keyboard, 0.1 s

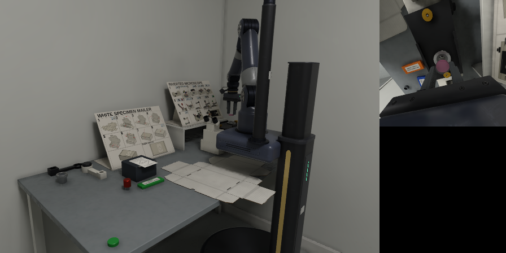R 272 281 1656, 0 100 0, -73 0 68, 34. Base. Camera 1265, 0 22 97, 100 -2 0

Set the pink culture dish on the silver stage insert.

> d1 f10 s1 x2
